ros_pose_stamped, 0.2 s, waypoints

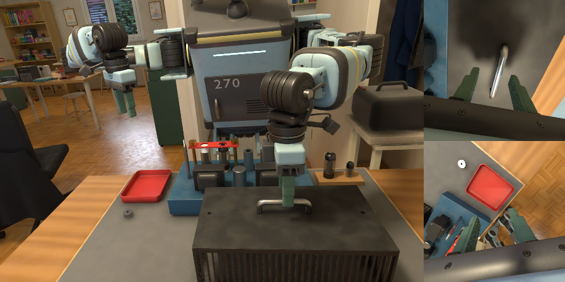R 364 -335 464, 0 0 -100, -65 -76 0, 50. L 631 90 357, 1 1 -100, 100 0 1, 50. Base. Camera 1102 21 691, -90 -14 -41, -11 99 -9
right_pose: {position: {x: 0.3644, y: -0.3345, z: 0.4640}, orientation: {x: 0.937, y: -0.349, z: 0.000, w: 0.000}}
right_gripper: {position: 0.0500}
left_pose: {position: {x: 0.6310, y: 0.0902, z: 0.3565}, orientation: {x: -0.708, y: -0.707, z: -0.004, w: 0.000}}
left_gripper: {position: 0.0503}
base: {forward: 0.0000, left: 0.0000, turn_left: 0.000}

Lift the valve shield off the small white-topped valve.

right_pose: {position: {x: 0.3640, y: -0.3344, z: 0.4640}, orientation: {x: 0.937, y: -0.349, z: 0.000, w: 0.001}}
left_pose: {position: {x: 0.5948, y: 0.0862, z: 0.3805}, orientation: {x: -0.708, y: -0.707, z: -0.004, w: 0.001}}
base: {forward: -0.0001, left: 0.0000, turn_left: 0.000}
